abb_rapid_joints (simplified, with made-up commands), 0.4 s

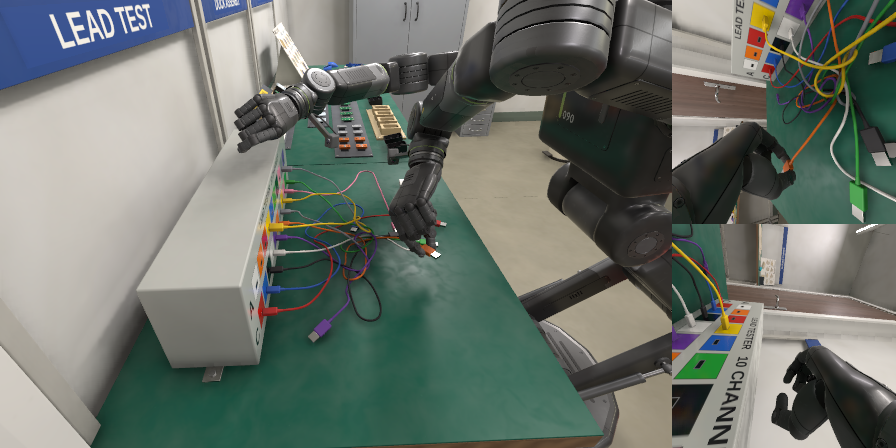R joints 86 20 -79 64 132 -15 -111, 727 37 194, 84 33 -42, -17 91 37, 6, tips 17 31 106, 18 62 108, 6 43 74, -10 40 66, -21 39 59. L joints 115 9 -125 107 88 -103 115, 405 150 56, -35 48 -81, -81 -59 0, 3, tips 16 -34 124, 17 -59 125, 6 -45 63, -10 -43 56, -22 -42 51. Torso joints 222. Base. Camera 572 622 431, -2 -83 -56, -100 4 -2
T_ROB_R: MoveAbsJ [85.8,20.1,-78.8,64.1,132.2,-15.2,-111.0], v10, fine, tool0;
T_ROB_R: g_MoveTo 6.3;
T_ROB_R: Set_thumb [17.2,31.5,106.4];
T_ROB_R: Set_index [17.8,62.3,107.8];
T_ROB_R: Set_middle [6.0,43.3,73.9];
T_ROB_R: Set_ring [-9.6,40.2,66.2];
T_ROB_R: Set_little [-21.4,38.7,59.3];
T_ROB_L: MoveAbsJ [115.3,8.7,-124.8,107.0,87.9,-103.3,115.4], v10, fine, tool0;
T_ROB_L: g_MoveTo 2.6;
T_ROB_L: Set_thumb [15.7,-34.3,124.0];
T_ROB_L: Set_index [16.9,-58.8,125.4];
T_ROB_L: Set_middle [6.3,-45.0,62.9];
T_ROB_L: Set_ring [-10.1,-43.2,55.6];
T_ROB_L: Set_little [-22.0,-42.3,50.6];
Set_torso [222.2];
Set_base [0.0,0.0,0.0];

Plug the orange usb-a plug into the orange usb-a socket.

T_ROB_R: MoveAbsJ [85.8,20.1,-78.8,64.1,132.2,-15.1,-110.9], v10, fine, tool0;
T_ROB_R: g_MoveTo 6.1;
T_ROB_R: Set_thumb [17.4,30.9,106.5];
T_ROB_R: Set_index [17.9,62.5,107.5];
T_ROB_R: Set_middle [5.7,43.3,73.5];
T_ROB_R: Set_ring [-9.6,40.3,66.3];
T_ROB_R: Set_little [-20.9,38.8,58.9];
T_ROB_L: MoveAbsJ [119.1,12.2,-128.0,114.4,77.8,-97.9,106.7], v80, fine, tool0;
T_ROB_L: g_MoveTo 0.0;
T_ROB_L: Set_thumb [20.9,-61.5,112.4];
T_ROB_L: Set_index [20.7,-31.8,112.3];
T_ROB_L: Set_middle [6.3,-45.0,62.8];
T_ROB_L: Set_ring [-10.2,-43.5,55.5];
T_ROB_L: Set_little [-21.7,-42.3,50.5];
Set_base [0.2,0.0,0.0];
